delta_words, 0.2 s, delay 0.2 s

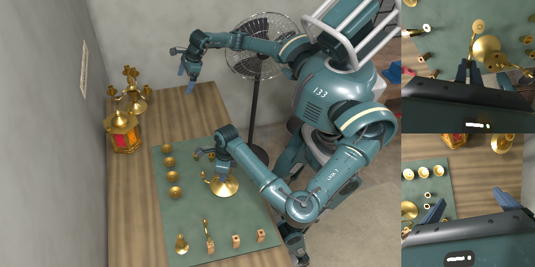R -94 798 1090, -34 94 0, -31 -11 94, 110. L 51 906 667, -3 100 -1, 21 2 98, 9. Base. Camera 1081, -2 72 70, 100 3 0

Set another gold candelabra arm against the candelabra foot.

R right 0 tipaway 0 L left 12 up 22 away 64 tipaway 1 ccw 24 tipleft 1 close 9
